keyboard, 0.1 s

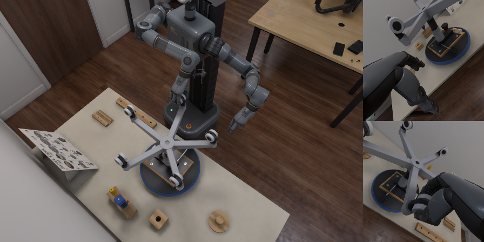R -11 1092 837, 2 100 0, -60 1 -80, 37, tips 16 18 123, 26 72 124, 6 72 124, -15 72 121. L 301 1190 729, 1 100 0, 75 -1 66, 96, tips 17 11 122, 29 -103 124, 6 -105 125, -13 -41 67. Base. Camera 1516, -1 84 54, 100 1 0

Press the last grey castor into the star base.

R> f2 x15
